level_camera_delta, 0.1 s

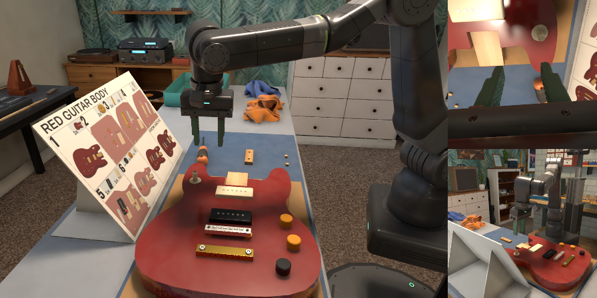R -36 306 625, -1 99 11, -100 -1 8, 45. Camera 471, 0 47 88, 100 0 0

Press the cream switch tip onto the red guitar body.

R522491505480545505506
